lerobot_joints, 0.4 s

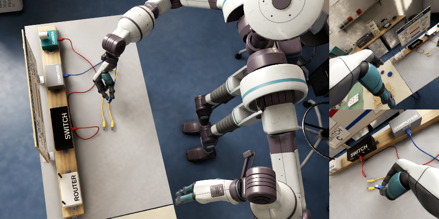R joints 50 40 -48 104 67 -63 86, 633 -26 86, -28 82 -49, 73 -14 -66, 0, tips 22 44 153, 24 71 154, 8 56 79. L joints 0 69 68 129 88 -108 21, 373 535 527, 0 0 -100, -100 0 0, 119, tips 21 14 152, 30 -130 154, 6 -130 154. Torso joints 524. Base. Camera 662 674 1711, -16 -35 -92, -98 13 12
{"right_j1.pos": 49.7, "right_j2.pos": 40.1, "right_j3.pos": -48.1, "right_j4.pos": 104.1, "right_j5.pos": 66.8, "right_j6.pos": -62.7, "right_j7.pos": 85.8, "right_grip.pos": 0, "right_thumb_x.pos": 22.5, "right_thumb_y.pos": 44.4, "right_thumb_z.pos": 152.7, "right_index_x.pos": 24.2, "right_index_y.pos": 71.2, "right_index_z.pos": 154.5, "right_middle_x.pos": 8.5, "right_middle_y.pos": 56.3, "right_middle_z.pos": 78.8, "left_j1.pos": 0.5, "left_j2.pos": 68.9, "left_j3.pos": 67.9, "left_j4.pos": 129.3, "left_j5.pos": 88.4, "left_j6.pos": -107.8, "left_j7.pos": 20.6, "left_grip.pos": 100, "left_thumb_x.pos": 21.4, "left_thumb_y.pos": 13.6, "left_thumb_z.pos": 151.9, "left_index_x.pos": 29.9, "left_index_y.pos": -129.6, "left_index_z.pos": 153.6, "left_middle_x.pos": 5.8, "left_middle_y.pos": -130.1, "left_middle_z.pos": 154.5, "t1.pos": 524.1, "forward.pos": 0.0, "left.pos": 0.0, "turn_left.pos": 0.0}

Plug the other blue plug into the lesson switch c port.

{"right_j1.pos": 49.5, "right_j2.pos": 35.4, "right_j3.pos": -44.8, "right_j4.pos": 96.5, "right_j5.pos": 73.2, "right_j6.pos": -63.8, "right_j7.pos": 103.5, "right_grip.pos": 0, "right_thumb_x.pos": 24.1, "right_thumb_y.pos": 58.0, "right_thumb_z.pos": 148.1, "right_index_x.pos": 26.4, "right_index_y.pos": 57.4, "right_index_z.pos": 149.7, "right_middle_x.pos": 8.5, "right_middle_y.pos": 56.3, "right_middle_z.pos": 78.6, "left_j1.pos": 0.5, "left_j2.pos": 68.9, "left_j3.pos": 67.9, "left_j4.pos": 129.3, "left_j5.pos": 88.4, "left_j6.pos": -107.8, "left_j7.pos": 20.6, "left_grip.pos": 100, "left_thumb_x.pos": 21.4, "left_thumb_y.pos": 13.6, "left_thumb_z.pos": 151.9, "left_index_x.pos": 29.9, "left_index_y.pos": -129.6, "left_index_z.pos": 153.6, "left_middle_x.pos": 5.8, "left_middle_y.pos": -130.1, "left_middle_z.pos": 154.5, "t1.pos": 523.8, "forward.pos": 0.0, "left.pos": 0.0, "turn_left.pos": 0.0}
